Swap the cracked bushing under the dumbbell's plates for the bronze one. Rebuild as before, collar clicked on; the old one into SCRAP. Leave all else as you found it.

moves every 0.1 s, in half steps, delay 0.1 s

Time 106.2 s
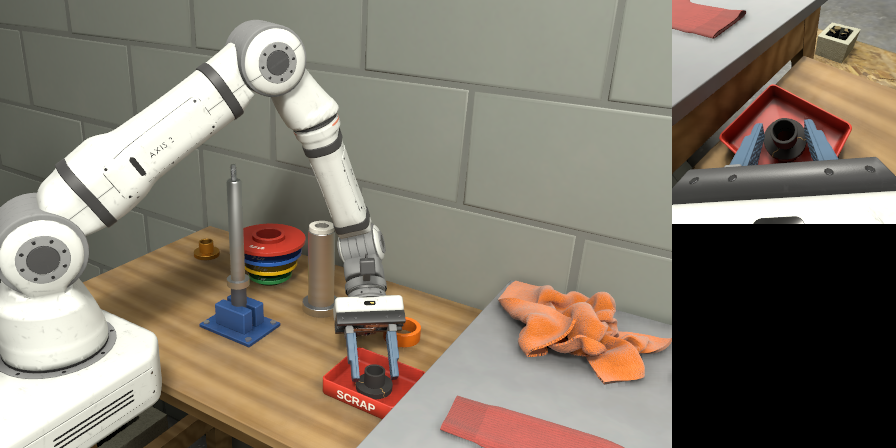C523 R519657464509561422401500488050e476538489

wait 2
R499482498
R498462501
R497432508503494501500
R495414519505488502510
R489404541508484503500
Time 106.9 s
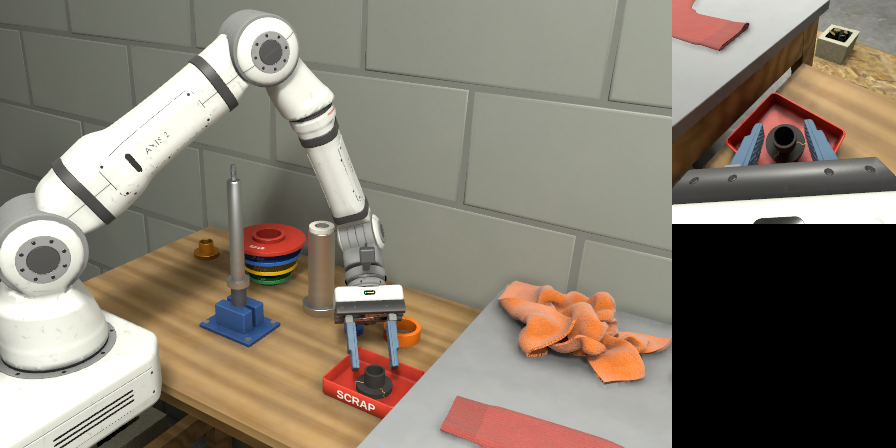C523 R519650464510562422401500487050e473532488

R480408560510480504500
R474416578510478504500
R468422585509476505500
R464432591507476506500
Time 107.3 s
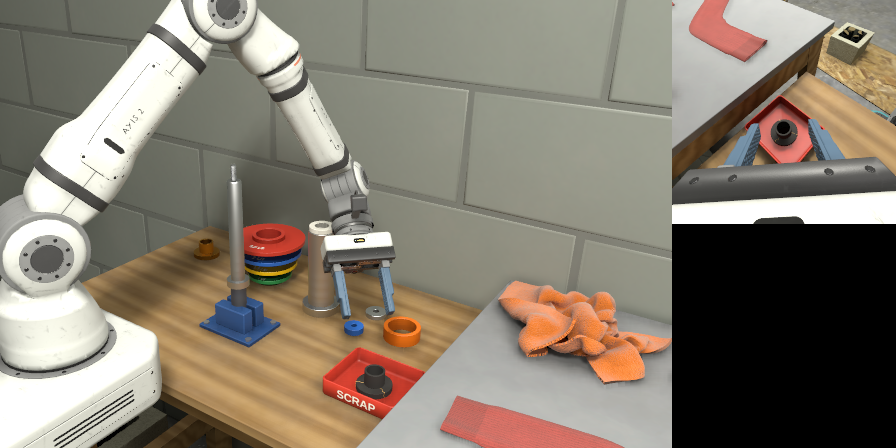C523 R516631475518567428403499474060e458518486

R459440595506476504500
R456446596508478503500
R452454598507478501500
R448462600505476502500
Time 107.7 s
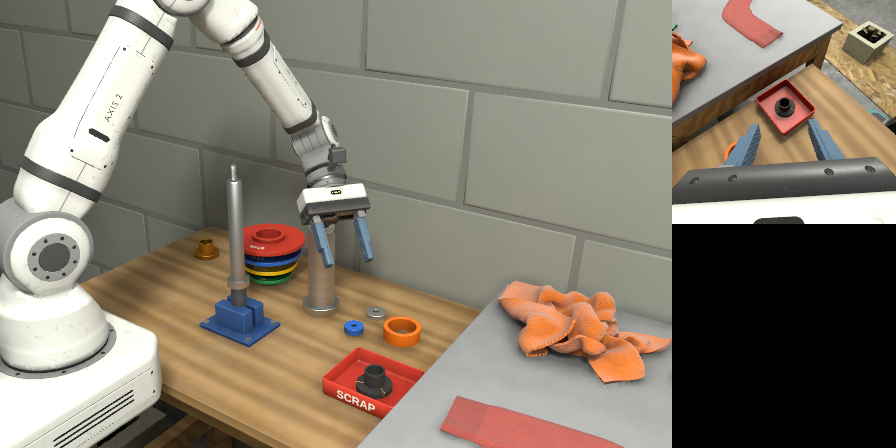C523 R508619494528571435409498458060e444510488

R445468601505476502500
R441474603505476502500
R440480601504476500500
R436490602504476498500
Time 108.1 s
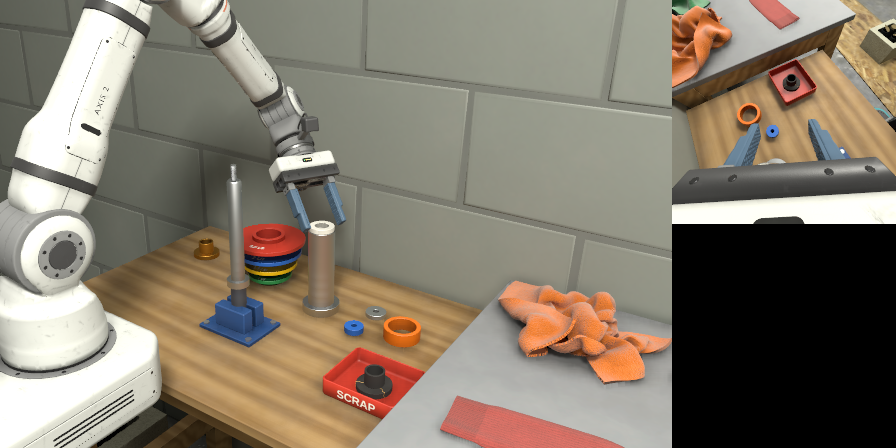C523 R497612514537574443417499444060e433507491

R436498600502476499500
R432504598502474499500
R430510596501474497500
R427514595501476497500
